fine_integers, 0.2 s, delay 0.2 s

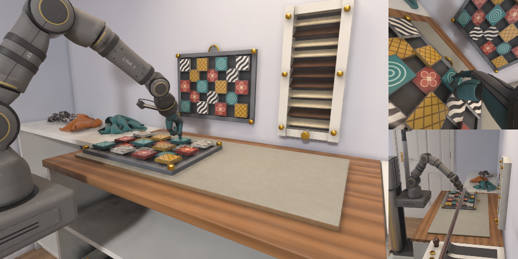R 551 -86 48, -7 0 -100, 100 1 -7, 0, tips 28 66 79, 26 93 101, 5 34 54. Base. Camera -126 -616 270, 82 54 -21, 55 -84 -1
55076,-8624,4831,-21805,-21913,663,0,2756,6596,7898,2589,9338,10122,457,3367,5410,0,0,0

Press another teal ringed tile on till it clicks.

57169,-14859,7239,-21008,-21105,2300,0,2766,6624,7935,2399,9173,10189,457,3334,5440,37,-5,-1
